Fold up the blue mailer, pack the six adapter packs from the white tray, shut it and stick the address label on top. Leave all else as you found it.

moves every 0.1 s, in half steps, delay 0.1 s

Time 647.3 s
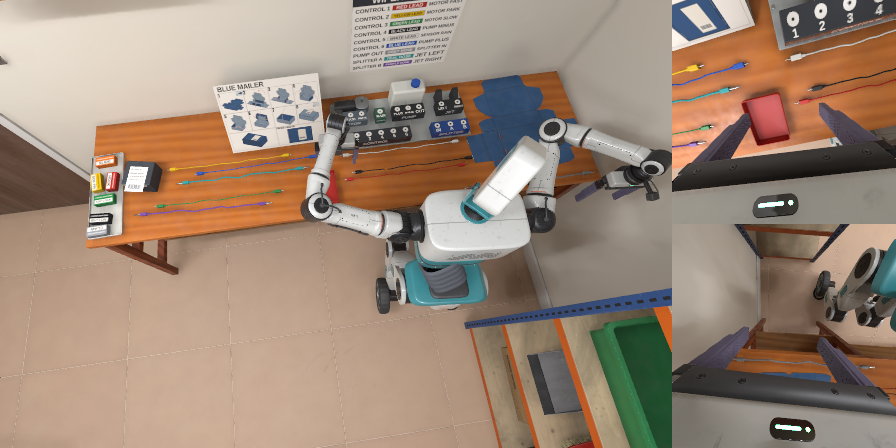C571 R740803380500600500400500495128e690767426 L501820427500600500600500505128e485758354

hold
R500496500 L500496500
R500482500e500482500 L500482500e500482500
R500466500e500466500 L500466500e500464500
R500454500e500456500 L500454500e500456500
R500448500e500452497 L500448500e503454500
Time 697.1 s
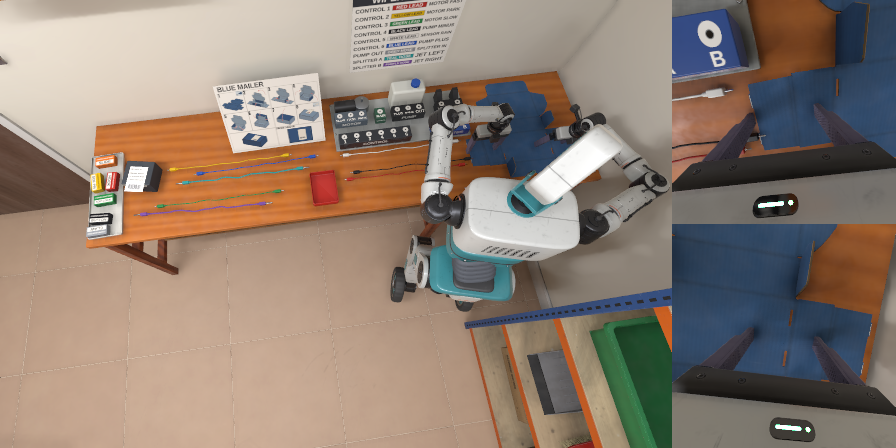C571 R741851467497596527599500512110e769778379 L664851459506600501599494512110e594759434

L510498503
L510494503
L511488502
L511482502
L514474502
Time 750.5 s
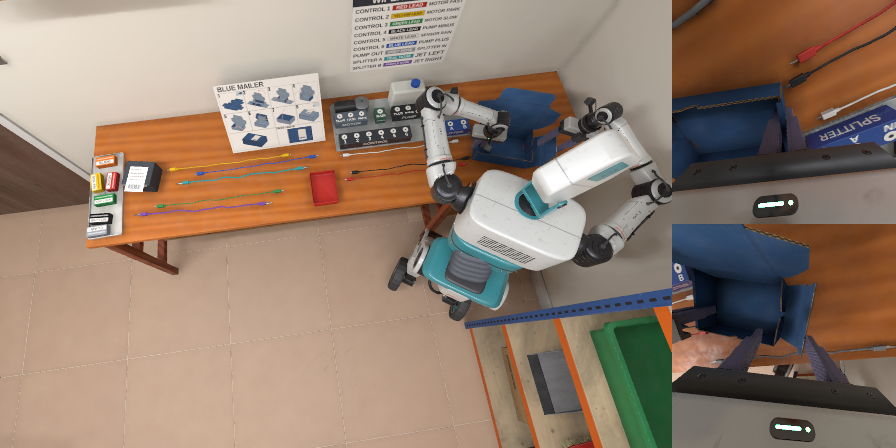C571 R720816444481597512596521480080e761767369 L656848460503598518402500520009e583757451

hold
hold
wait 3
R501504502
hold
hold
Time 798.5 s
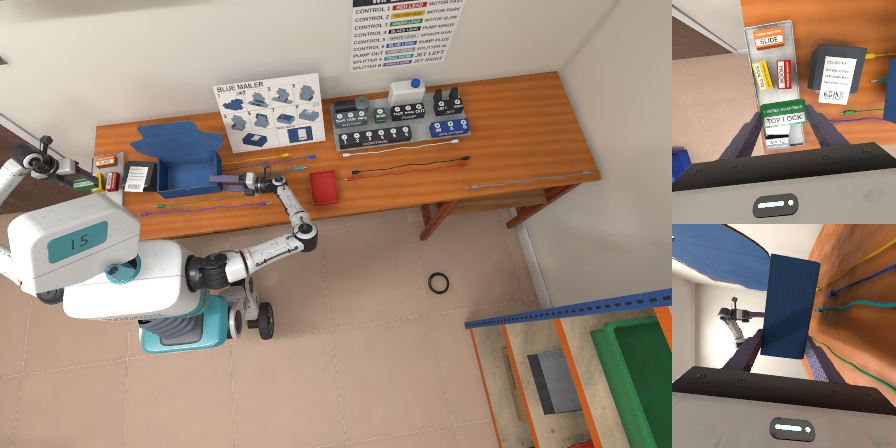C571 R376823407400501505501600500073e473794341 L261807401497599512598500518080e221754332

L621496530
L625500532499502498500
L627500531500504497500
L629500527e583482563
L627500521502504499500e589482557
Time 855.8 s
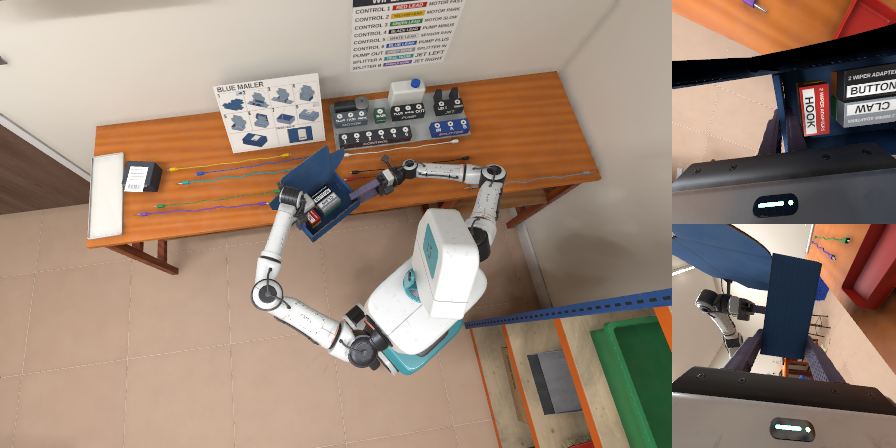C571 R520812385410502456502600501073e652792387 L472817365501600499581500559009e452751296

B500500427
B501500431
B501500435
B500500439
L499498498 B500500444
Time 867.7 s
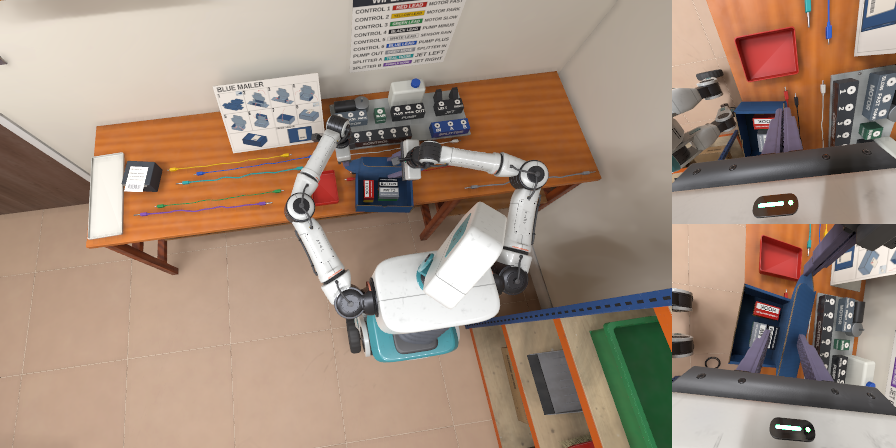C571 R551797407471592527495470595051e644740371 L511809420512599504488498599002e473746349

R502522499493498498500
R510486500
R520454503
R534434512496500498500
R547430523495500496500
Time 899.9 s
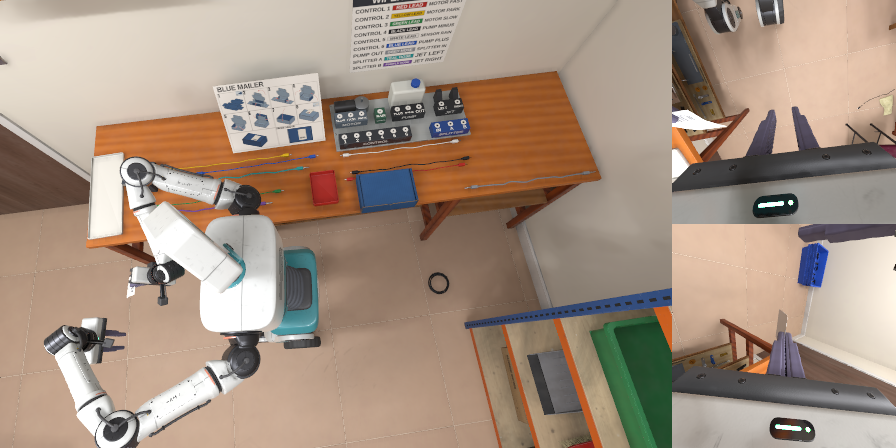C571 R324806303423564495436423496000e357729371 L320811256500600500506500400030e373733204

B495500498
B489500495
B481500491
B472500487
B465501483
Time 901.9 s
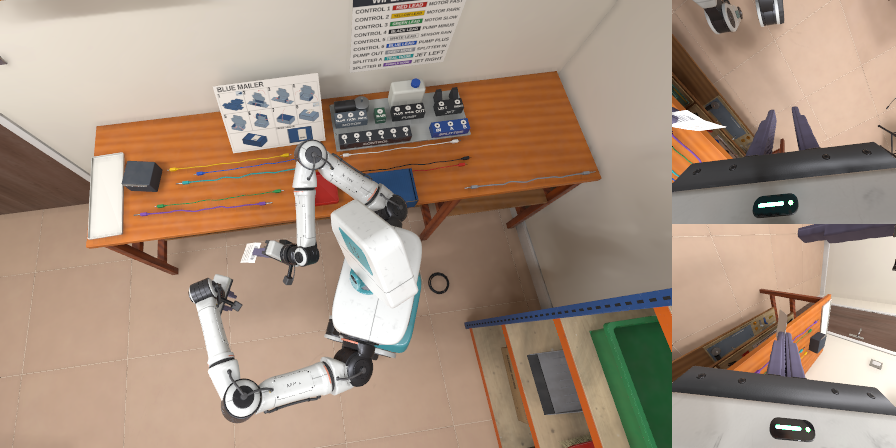C571 R435806331426564522439423518000e494729383 L415811288500600500472500404030e450733221

B453501477
B460501480
B467501484
R499502498 L497500500 B474500488
B481500491
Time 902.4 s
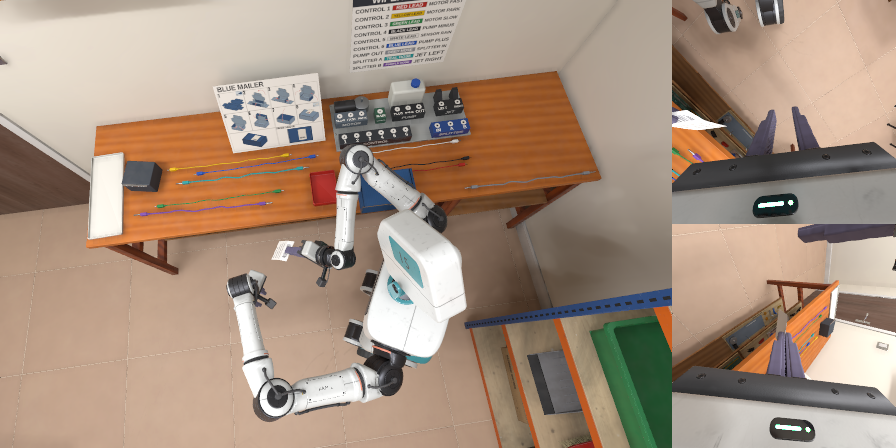C571 R458806332428564527440423522000e517729380 L436811290500600500465500406030e463733221

B490500495
B497500497
B500500493
L500502500 B500500485
B500500475
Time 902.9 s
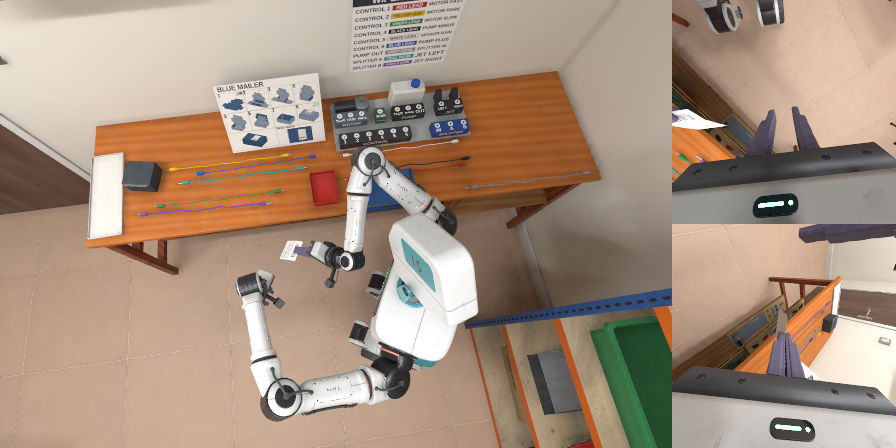C571 R464806332429564529440423524000e524729379 L440811292500600500463500407030e466733222

R501500502 L501500502 B500500466
R500500503 L500500503 B500500458
B500500450
B500500443
R501500502 L501500502 B500500437
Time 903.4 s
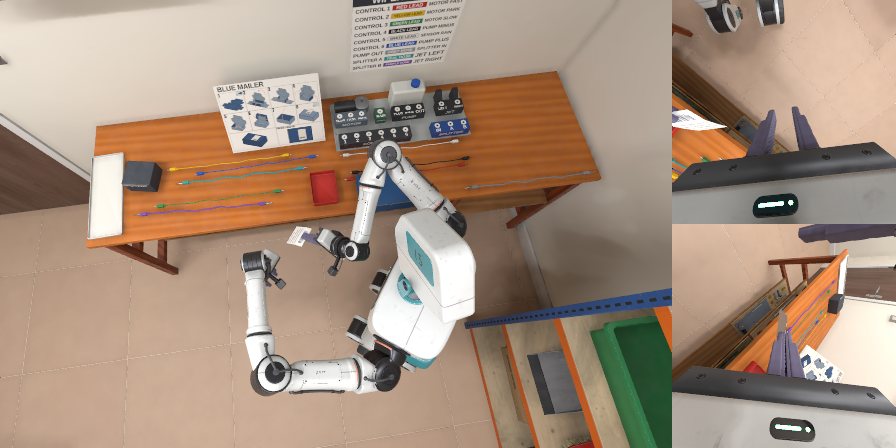C571 R472806347434564538444423532000e538729385 L443811310500600500450500413030e459733237

B500500432
B500500427
B500500423
B500500421
B501500420
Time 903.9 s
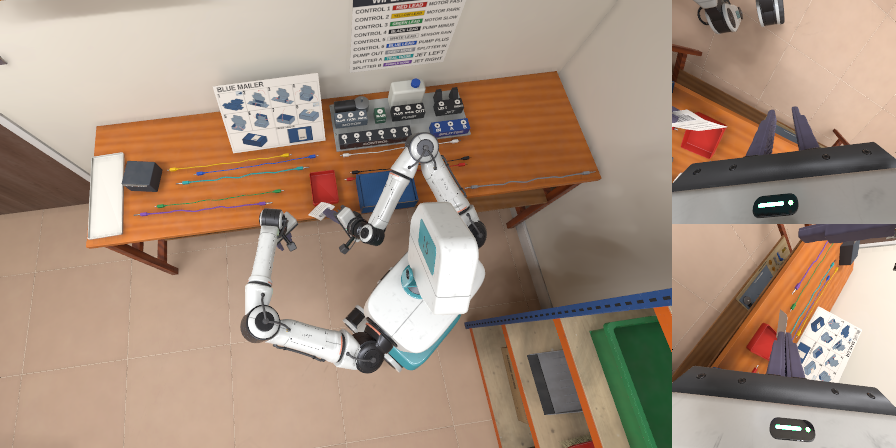C571 R496806373448564556456423547000e573729390 L457811346500600500427500432030e450733276

B501500420
B500500421
B500500423
B500500426
B500500430
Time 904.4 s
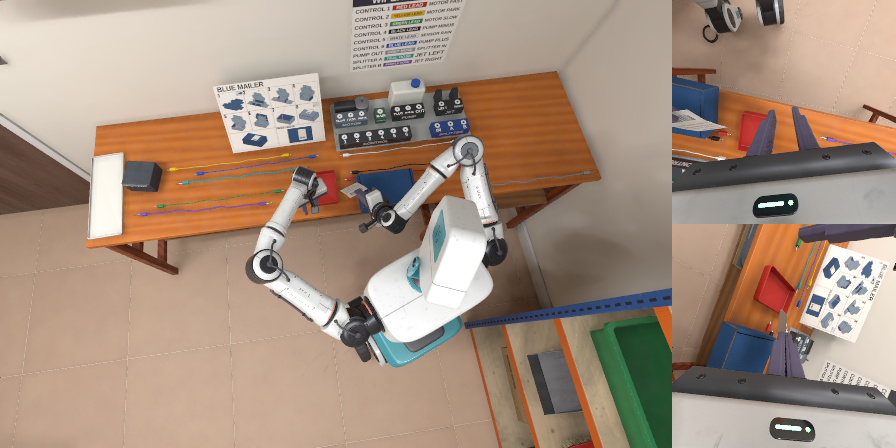C571 R524806390465564568471423557000e599729386 L479811375500600500411500454030e452733305

B500500435
B501500441
B501500448
B500500455
B500500463
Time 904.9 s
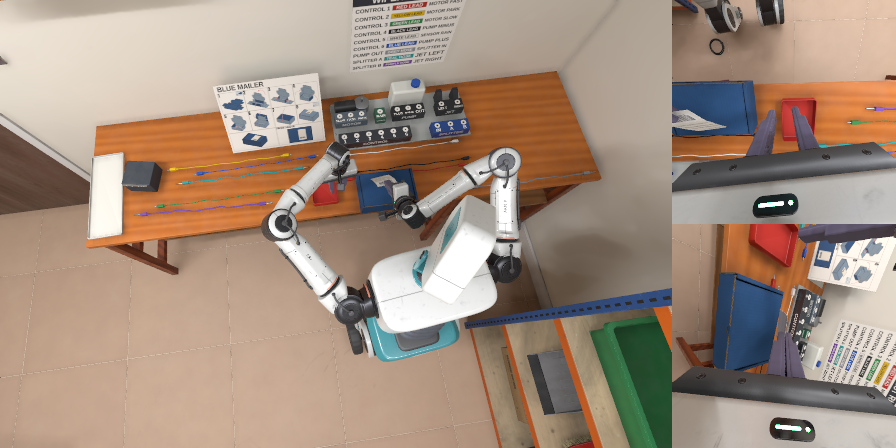C571 R551806398482564575485423562000e623729376 L504811394500600500403500477030e461733333

R499498498 B500500472
R497500500 L497500500 B500500481
B500500490
R497500500 L497500500
hold
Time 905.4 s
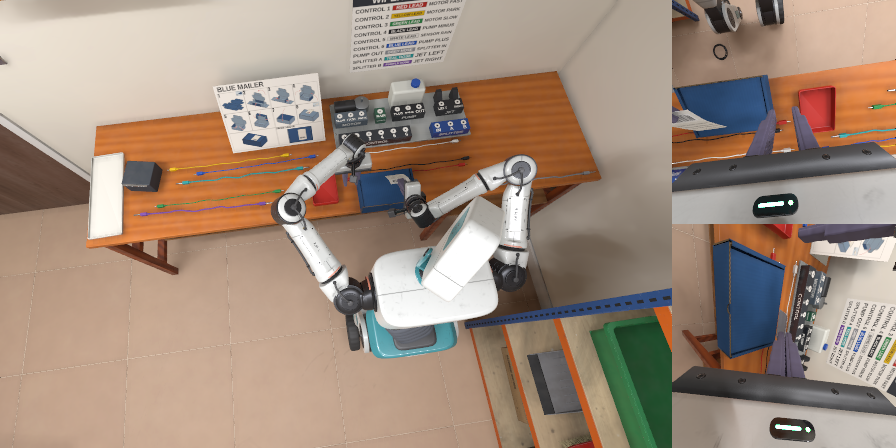C571 R562806400490564576491423564000e632729371 L515811400500600500401500486030e466733343

hold
hold
hold
R483508517 L507506510
R467516536 L515512521
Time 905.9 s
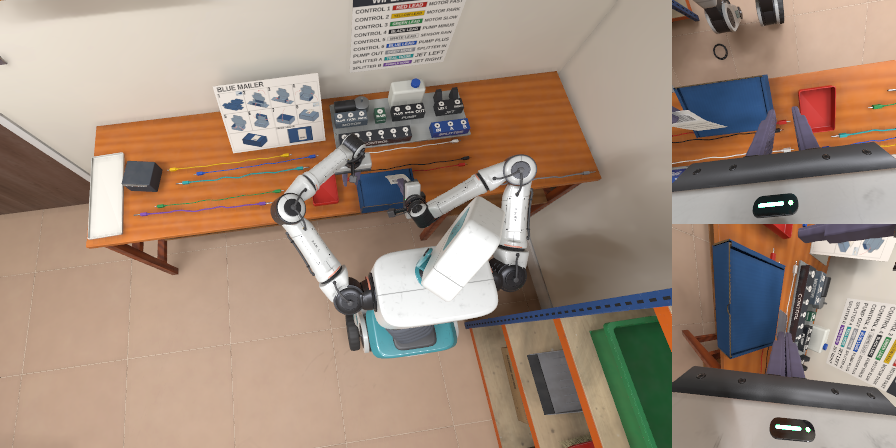C571 R561806400490564576491423563000e631729371 L514811400500600500401500486030e466733343

R462520543500502500500 L524520532500502500500
R466522535 L530522538
R479526513 L530522538
R496530491 L525520534
R504534475 L514512519
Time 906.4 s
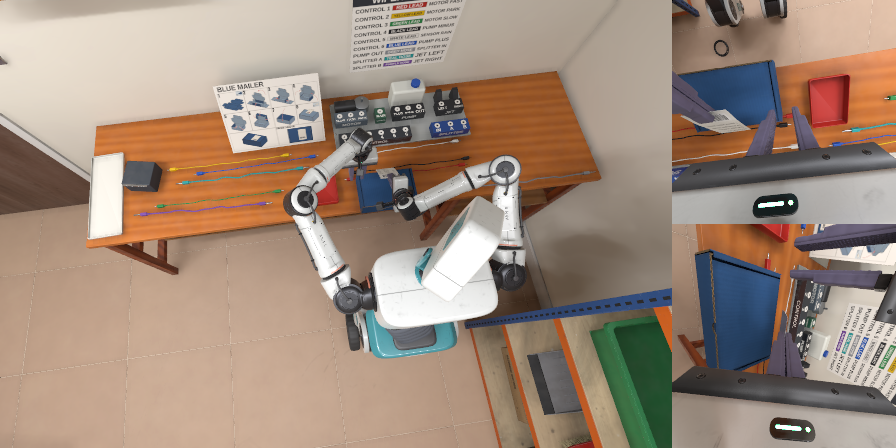C571 R553813407491564576492423564000e624735374 L522817410500600500401500487030e476738351

R505534469 L510504507
R504538468 L530508508
R505542469 L559516513
R506542474e475520503 L575522517
R505538479e477518502 L575522517
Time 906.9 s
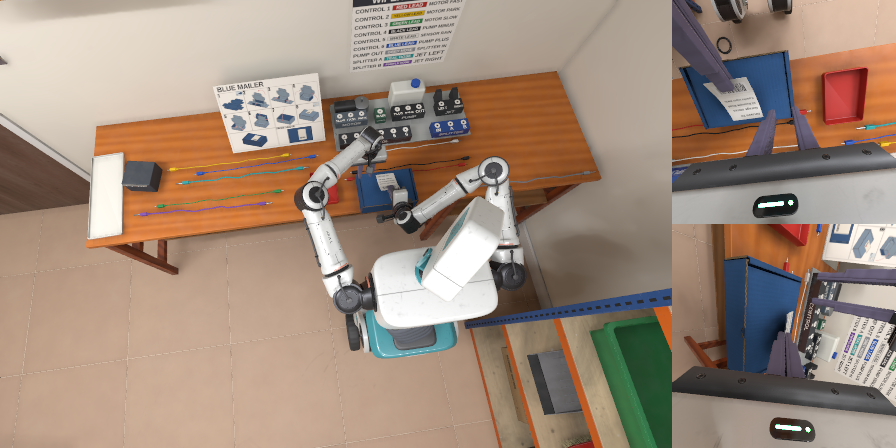C571 R554823399490564576492423563000e619740375 L531819413500600500401500487030e482739355

R501532484 L572520517
R501526487 L569522516
R501514494 L553528508
R500504497 L533536498
L524538495
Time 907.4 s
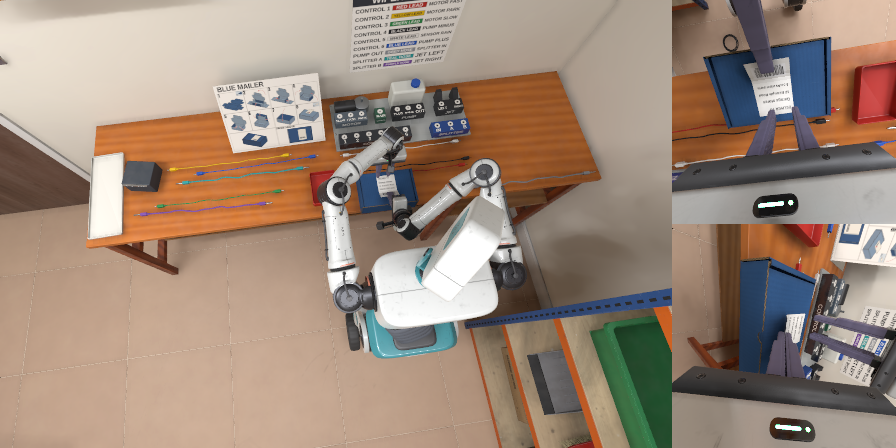C571 R555829396490564576492423563000e615744376 L549828416499600500401499487030e499746361

L521538495
L513532498
L504526499
L500514500
hold
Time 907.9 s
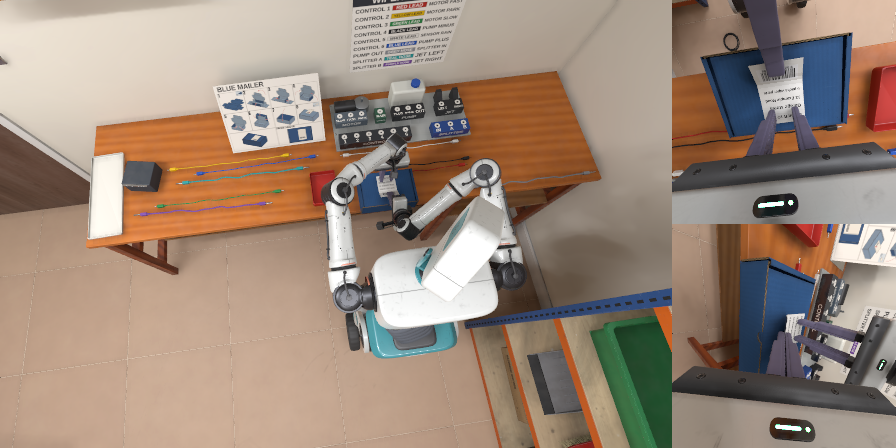C571 R555829396490564576492423563000e615744376 L552834415500600500401500487030e501749362

hold
R500502500497500500512
hold
R500500500500500500500
hold
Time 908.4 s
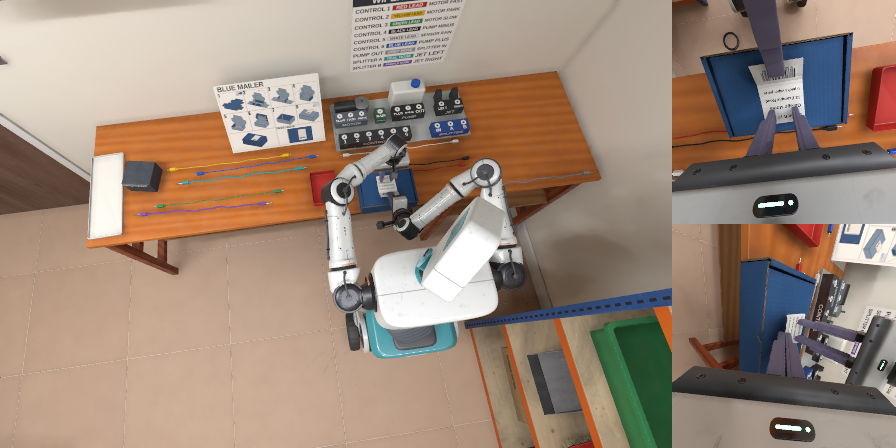C571 R555829396490564576492423564012e616744376 L552834415500600501401500487030e501749362

R500500500
hold
R502494486
R506484458
R525470449
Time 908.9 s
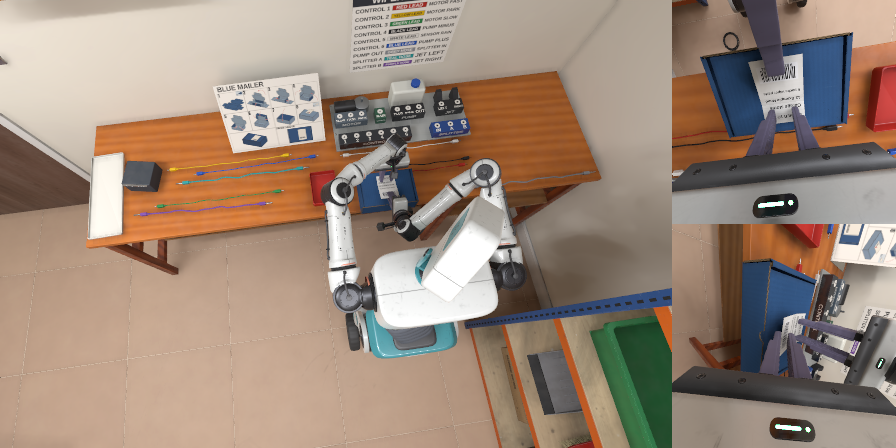C571 R555828392490564576492423564012e614744376 L552834415500600501401500487030e501749362

R553462474
R582460507490502497500 L499502491
R598464530471502494500 L501486477
R604466538458500494500e694460457 L504480462
R604466538454500494500e683476438 L507488452
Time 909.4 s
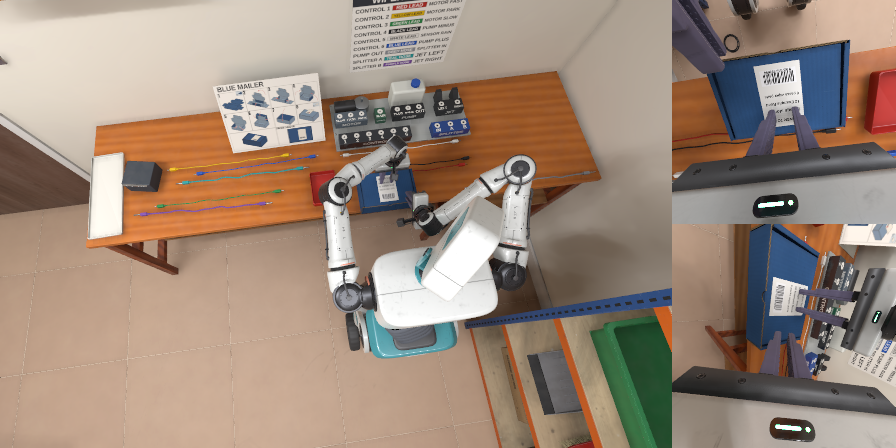C571 R574819392492575566490433574012e636736374 L553832412500600500401500487030e500748362

R594464538456500495540 L505508459
R583466536461500494540 L501524482
R578468535464500494540 L500524497e504504502
R576468533464500494540
R558474525472500496540 L501500492
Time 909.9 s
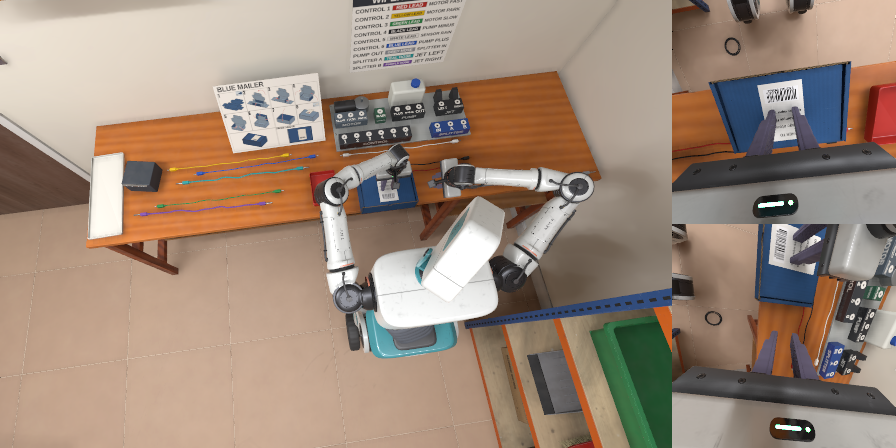C571 R601808402496595530488470595046e674735358 L553834405500600501401500487030e497744361

R525490511486500498534 L503484480
R506498501 L505476466
L506488454
L506510461
L501524482
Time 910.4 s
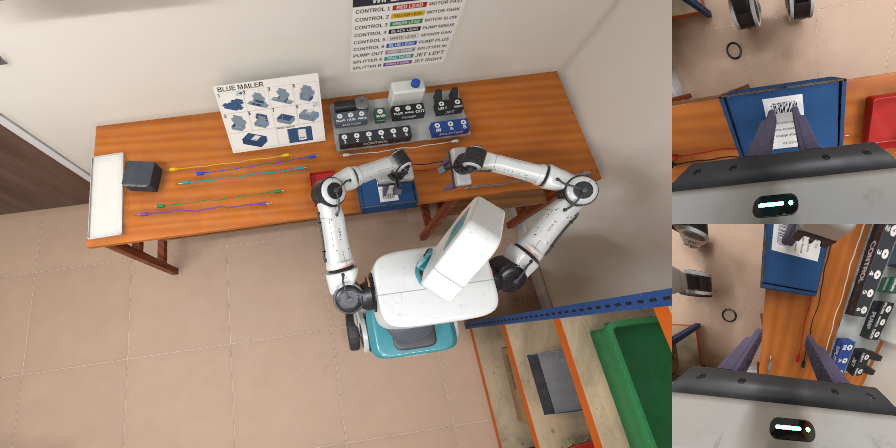C571 R604806403496597524488476596080e675736357 L555833396500600501401500487030e494740359

L501522494
L500512500
hold
hold
hold
hold
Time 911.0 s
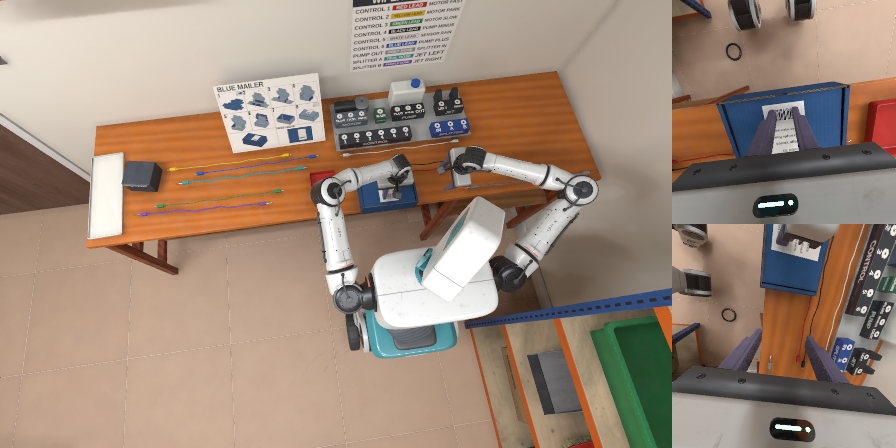C571 R604806403496597524488476596080e675736357 L555835396500600500401500487030e494741359

R500502503
R501502504
hold
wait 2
L500462500
L493422500500502500540
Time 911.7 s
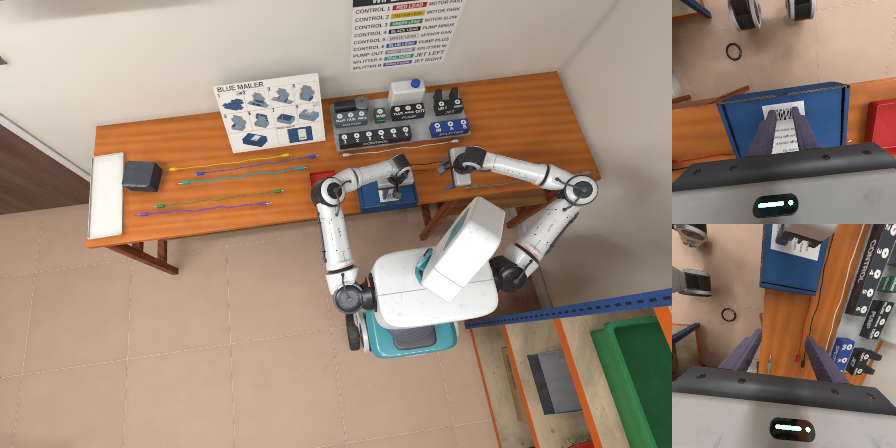C571 R604807404496597524488476596080e675736357 L555834395500600500401500487030e494740359

L455420496500500500540
L413442489500500500540
L394454491499500498540
L391456490497500500529
L393454489e427482447
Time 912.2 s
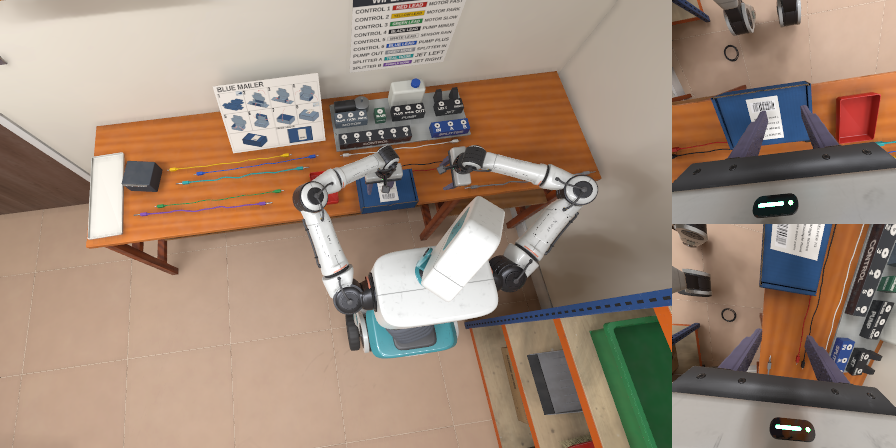C571 R604807404496597524488476596080e675736357 L536816394501600501401501487072e474733348

L395454488
L392456488
L399460490
L438474493
hold
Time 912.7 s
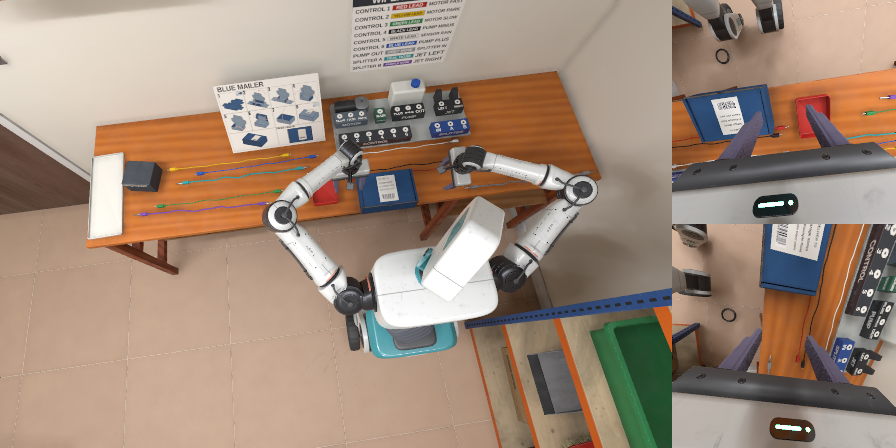C571 R604807404496597524488476596080e675736357 L510805392501600500401501487080e459731336

L501500502
hold
hold
hold
hold
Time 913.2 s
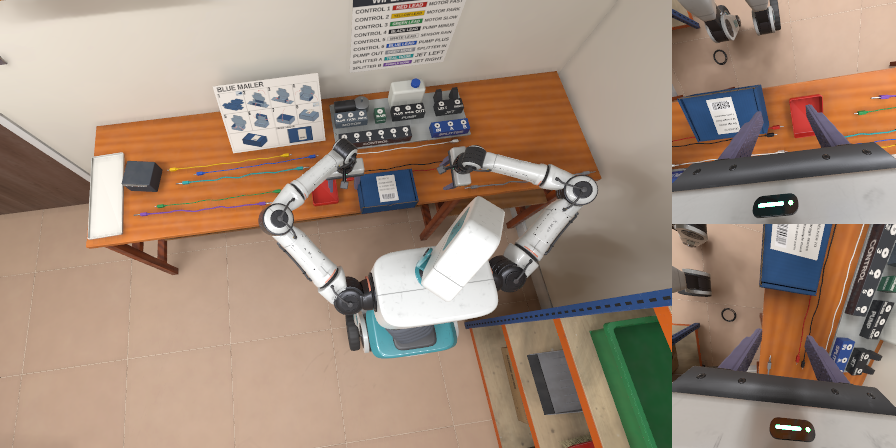C571 R604807404496597524488476596080e675736357 L507804391500600500401500487080e458731335

hold
hold
hold
hold
hold
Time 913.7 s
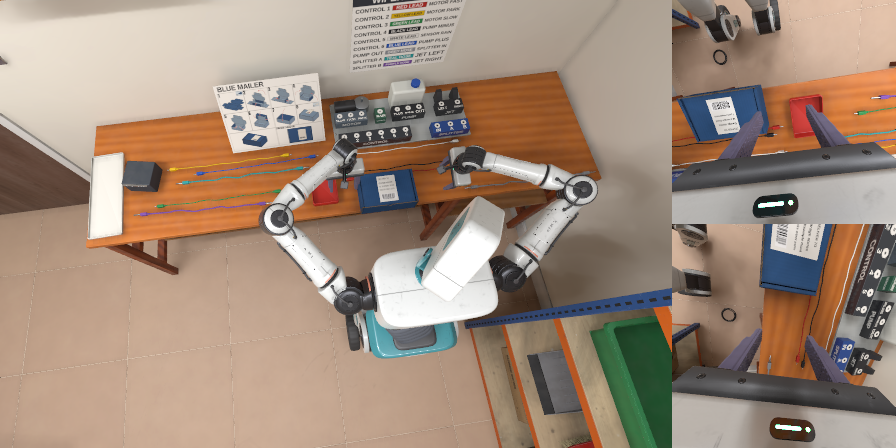C571 R604807404496597524488476596080e675736357 L507804391500600500401500487080e458731335

hold
hold
hold
hold
hold
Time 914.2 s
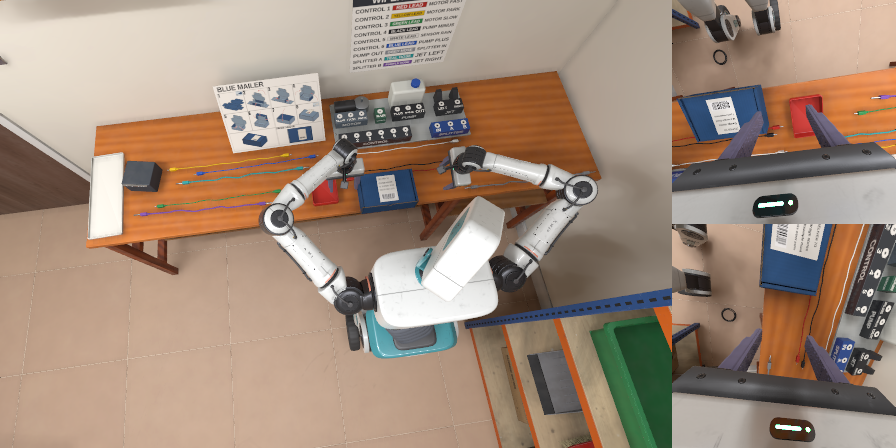C571 R604807404496597524488476596080e675736357 L507804391500600500401500487080e458731335

done
